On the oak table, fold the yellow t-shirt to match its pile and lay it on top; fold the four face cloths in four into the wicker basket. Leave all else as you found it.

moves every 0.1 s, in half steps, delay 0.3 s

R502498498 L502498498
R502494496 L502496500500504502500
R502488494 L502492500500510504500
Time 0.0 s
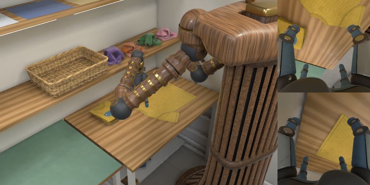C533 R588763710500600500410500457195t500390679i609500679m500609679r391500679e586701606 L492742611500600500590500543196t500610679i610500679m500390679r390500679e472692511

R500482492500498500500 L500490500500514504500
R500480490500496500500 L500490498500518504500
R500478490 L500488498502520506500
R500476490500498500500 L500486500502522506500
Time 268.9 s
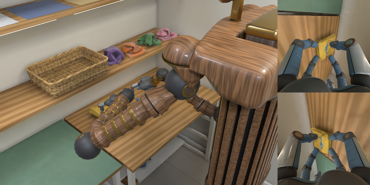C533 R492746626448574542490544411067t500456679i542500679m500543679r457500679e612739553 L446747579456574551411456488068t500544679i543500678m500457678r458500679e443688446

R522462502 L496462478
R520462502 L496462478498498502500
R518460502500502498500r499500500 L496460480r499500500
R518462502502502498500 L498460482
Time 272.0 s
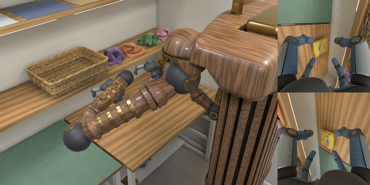C533 R503713627451574546489547413099t500440679i560500679m500559679r440500679e602730552 L444712566452574547413453486100t500560679i559500678m500440679r440500679e437667438

R506462500e496460500 L504460500e500462502
R504460500500500500500e494460500 L504460500e500462502
R504460500e496460500 L504460500e500462502
R502462500e496460500 L504460500e500462502
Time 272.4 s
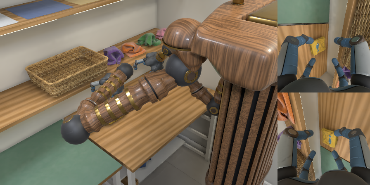C533 R502704627451574546489547413099t500440679i560500679m500559679r440500679e602722553 L443704566452574547413453486100t500560679i559500678m500440679r440500679e437658438

R502464500e498460500 L504462500e500462502
R504472500e506462502 L502470500e502466500
R504486500e508476502 Le504480500
L504496500
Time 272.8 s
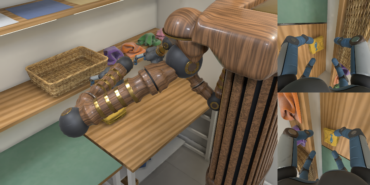C533 R502695627452574546489547413099t500440679i560500679m500559679r440500679e601713552 L444695566452574547413453486100t500560679i559500678m500440679r440500679e437650438

hold
hold
hold
R508486510 L510482506498504504500
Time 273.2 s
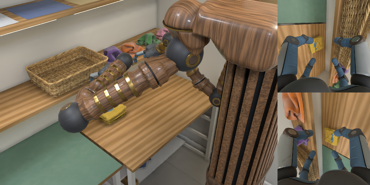C533 R503692627452574546489547413099t500440679i560500679m500559679r440500679e603708553 L444692566452574547413453486100t500560679i559500678m500440679r440500679e437645438

R514472520502500502500 L516468514498506506500
R518464528 L518458522496506508500
R520462532502502502500 L520454524496508510500
R520456536 L522448526496510512500
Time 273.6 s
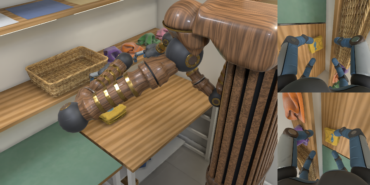C533 R503691628452574546489547413099t500440679i560500679m500559679r440500679e602708553 L444690566452574547413452487100t500560679i559500678m500440679r440500679e437644438

R522450538502500502500 L524442528496512514500
R524448542504500504500 L526438530496512514500
R524446544504500504500 L528434532496512514500
R524444544504500504500 L528434532496512514500
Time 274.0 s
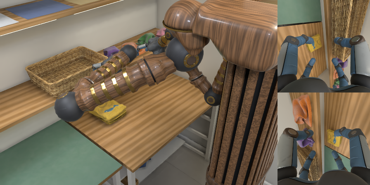C533 R506682635451573548487548413099t500440679i560500679m500559679r440500679e596707554 L448680571449572548417445494100t500560679i559500678m500440679r440500679e432638448

R524446542 L528436532496512514500
R524448542504502502500e442474520 L526438530496512514500
R522450540504502502500 L524440528496510514500
R520454534502500502500 L522444526496510512500
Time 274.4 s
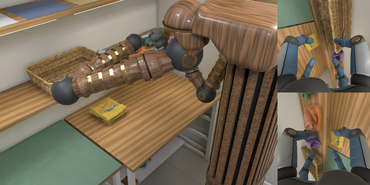C533 R511671644449570549487550415099t500440679i560500679m500559679r440500679e585703558 L453667578447568551423437503100t500560679i559500678m500440679r440500679e428629460

R520458534502500504500 L522450524496510510500
R518464528 L518456520498508510500
R514470522502502502500 L516466516498506508500
R510482512 L510480508
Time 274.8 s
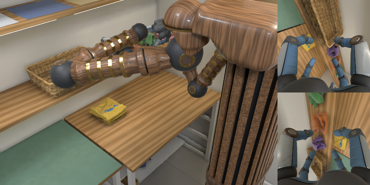C533 R515660653448569551486552415099t500440679i560500679m500559679r440500679e574698564 L457654585445564553430430512100t500560679i559500678m500440679r440500679e426619472

hold
L502498498
hold
hold
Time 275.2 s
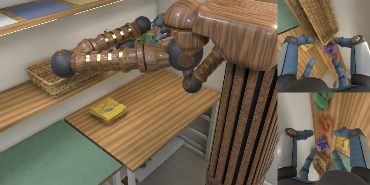C533 R517654658447567551485552416099t500440679i560500679m500559679r440500679e568694568 L460646589444562554434426516100t500560679i559500678m500440679r440500679e426613478

hold
B500497500
B501486501
L506498500500500502500 B503472501
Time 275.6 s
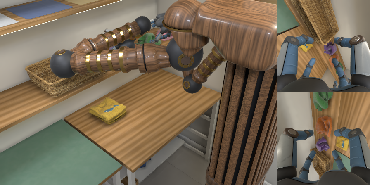C533 R517654658447567552484552416099t500440679i560500679m500559679r440500679e568694568 L460646588444562554434426516100t500560679i559500678m500440679r440500679e426613478

B505459501
L514498514 B505450501
B505444501
B506444501
